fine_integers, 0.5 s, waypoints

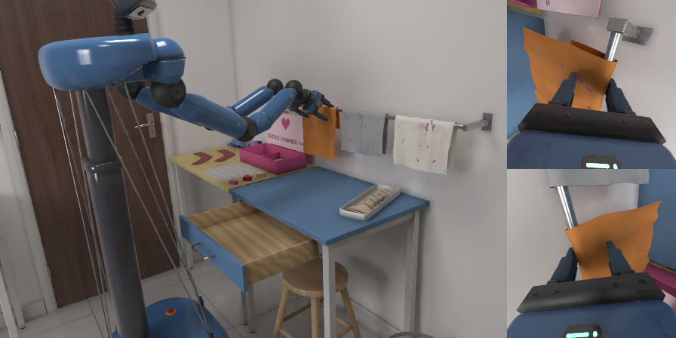R 861 -81 1117, 82 0 -57, -57 0 -82, 55. L 861 57 1117, 82 0 -57, 57 0 82, 54. Base. Camera -378 -1503 1431, 48 83 -29, 85 -52 -7
86094,-8138,111688,-16395,16324,-8598,5478,86127,5679,111701,16389,16350,8593,5420,0,0,0

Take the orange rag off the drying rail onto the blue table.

85916,-8055,111329,-16432,16392,-8508,4983,86090,5717,111651,16388,16387,8525,4889,6,-10,-4
